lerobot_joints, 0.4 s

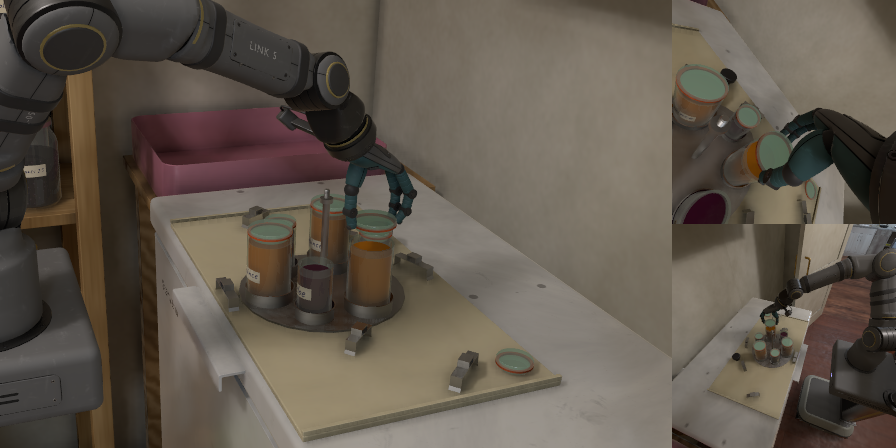R joints -114 -36 -105 108 -54 32 25, 538 -9 142, -1 0 -100, 99 16 -1, 53, tips 13 6 105, 18 72 105, 3 73 105. Torso joints 553. Base. Camera 71 -927 562, 38 84 -39, 92 -39 5
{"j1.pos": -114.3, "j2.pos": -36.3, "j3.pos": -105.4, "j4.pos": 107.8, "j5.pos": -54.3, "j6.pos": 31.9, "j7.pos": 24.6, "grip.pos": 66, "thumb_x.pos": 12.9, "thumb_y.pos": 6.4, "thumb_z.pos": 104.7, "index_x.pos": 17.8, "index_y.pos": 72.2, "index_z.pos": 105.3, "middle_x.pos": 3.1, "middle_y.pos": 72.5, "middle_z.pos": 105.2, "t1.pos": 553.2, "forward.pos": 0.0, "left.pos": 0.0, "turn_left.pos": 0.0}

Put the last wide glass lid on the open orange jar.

{"j1.pos": -115.1, "j2.pos": -36.6, "j3.pos": -106.6, "j4.pos": 107.9, "j5.pos": -55.2, "j6.pos": 30.9, "j7.pos": 25.2, "grip.pos": 48, "thumb_x.pos": 13.9, "thumb_y.pos": 23.9, "thumb_z.pos": 103.4, "index_x.pos": 17.1, "index_y.pos": 60.0, "index_z.pos": 104.4, "middle_x.pos": 3.5, "middle_y.pos": 67.1, "middle_z.pos": 104.0, "t1.pos": 553.2, "forward.pos": 0.0, "left.pos": -0.1, "turn_left.pos": 0.0}
